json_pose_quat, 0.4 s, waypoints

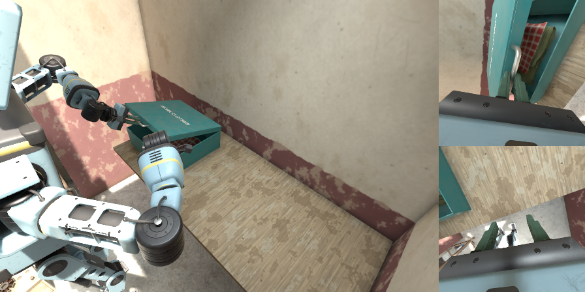R 393 -274 244, 21 -3 -98, -14 -99 0, 61. L 465 136 265, 78 -1 -62, -62 0 -79, 10. Base. Camera 99 -784 924, 53 52 -66, 71 -70 2
{"right": {"position": [0.393, -0.274, 0.244], "rotation": [0.006, 0.992, -0.067, 0.104], "gripper": 0.061}, "left": {"position": [0.465, 0.136, 0.265], "rotation": [0.304, -0.633, 0.639, -0.313], "gripper": 0.010}, "base": [0.000, 0.000, 0.000]}

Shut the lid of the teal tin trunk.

{"left": {"position": [0.449, 0.135, 0.217], "rotation": [0.299, -0.635, 0.646, -0.300], "gripper": 0.000}}
